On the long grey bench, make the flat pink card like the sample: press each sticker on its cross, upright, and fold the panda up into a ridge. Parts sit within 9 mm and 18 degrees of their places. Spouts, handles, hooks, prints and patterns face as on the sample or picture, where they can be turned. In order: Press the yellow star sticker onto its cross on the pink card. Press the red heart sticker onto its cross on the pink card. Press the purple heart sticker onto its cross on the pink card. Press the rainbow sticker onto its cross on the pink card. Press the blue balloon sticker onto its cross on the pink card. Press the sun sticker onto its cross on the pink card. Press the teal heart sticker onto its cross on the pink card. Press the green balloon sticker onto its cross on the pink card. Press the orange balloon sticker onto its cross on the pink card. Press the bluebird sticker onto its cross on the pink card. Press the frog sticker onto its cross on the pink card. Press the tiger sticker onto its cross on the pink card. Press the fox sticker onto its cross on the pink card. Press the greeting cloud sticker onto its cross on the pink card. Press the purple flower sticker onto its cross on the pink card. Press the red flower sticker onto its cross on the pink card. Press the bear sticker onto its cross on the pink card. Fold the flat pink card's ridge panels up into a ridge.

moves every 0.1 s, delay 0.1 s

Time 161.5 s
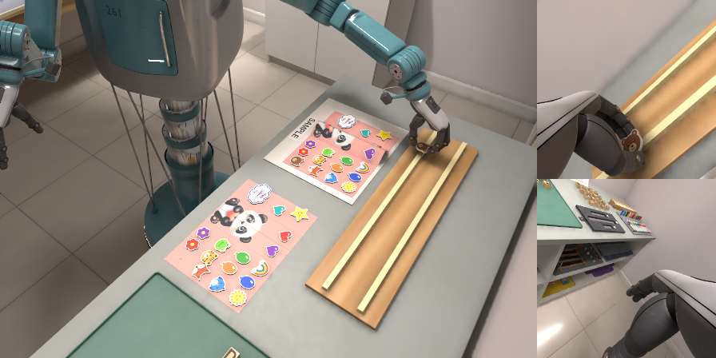C546 R366652418500600500467500405096t515488623i521606624m504606625e351647495 L601681449500600500420500560029t515476624i522433625m504432625e538619521

L445490472
L440495468
L438499467500501501500
L438500467
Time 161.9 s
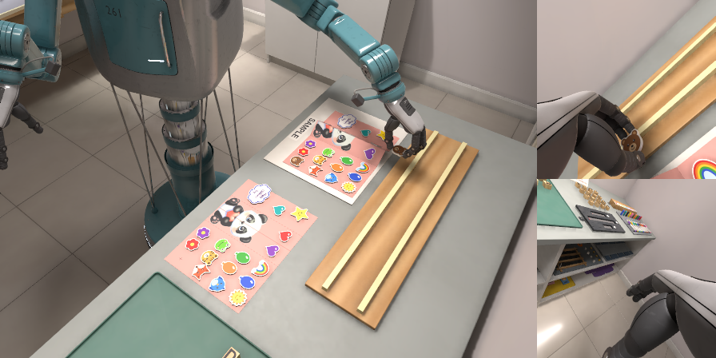C546 R366652418500600500467500405096t515488623i521606624m504606625e351647495 L580676438500600500420501560029t515476624i522433625m504432625e533625521

L438501467
L438500467e493521474
L438500467
L439500467
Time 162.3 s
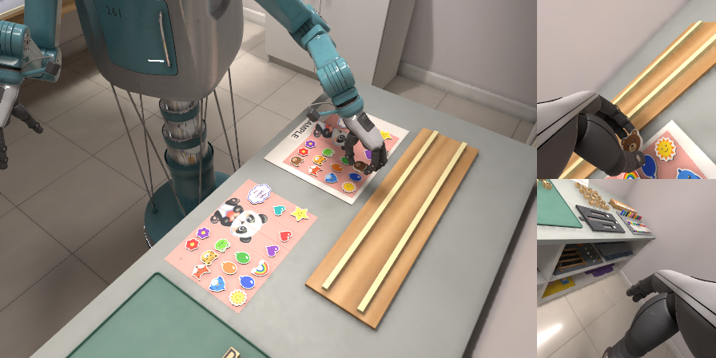C546 R366652418500600500467500405096t515488623i521606624m504606625e351647495 L553676425500600500420500561029t515476624i522433625m504432625e528635513

L438500467
L438500467
L438500467
L438500467e475517452
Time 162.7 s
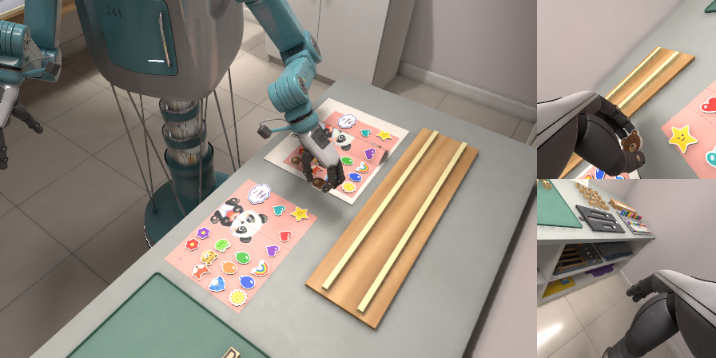C546 R366652418500600500467500405096t515488623i521606624m504606625e351647495 L527676411500600500420500561029t515476624i522433625m504432625e522645496

L438500467
L438501467
L437501467
L437500467t502494499i499504499m500503499
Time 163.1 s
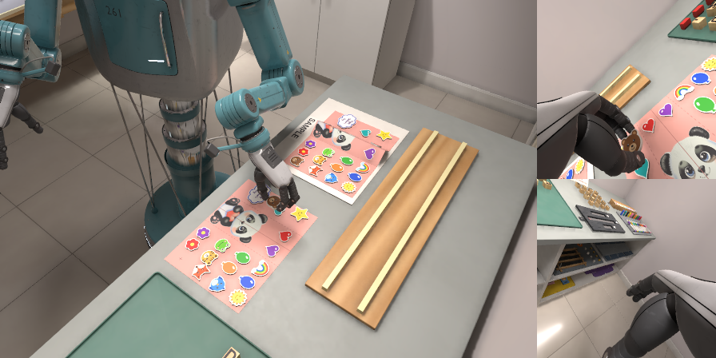C546 R366652418500600500467500405096t515488623i521606624m504606625e351647495 L501676397500600500420500561029t515476624i522433625m504432625e509651476

L438503467
L438510467
L441519469e458492470
L446527472
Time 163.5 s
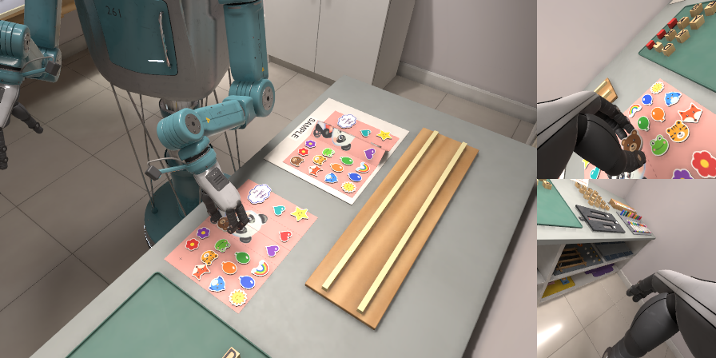C546 R366652418500600500467500405096t515488623i521606624m504606625e351647495 L474678383500600500420500561028t516476624i521433625m504432625e489651459

L457528477
L469523484500501501500t499494499m500502500
L483516492
L494508497
